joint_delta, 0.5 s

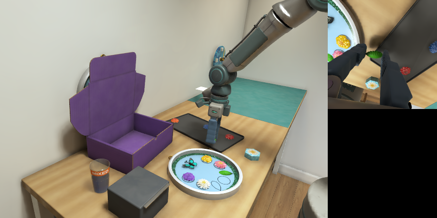R joints 7 27 113 1 40 156, 521 -57 870, 0 1 -100, 30 -96 -1, 40. Torso joints 110. Base. Camera 162 686 1292, 60 -71 -37, -75 -66 5

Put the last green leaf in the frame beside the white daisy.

R365424600522489384496 B500500500
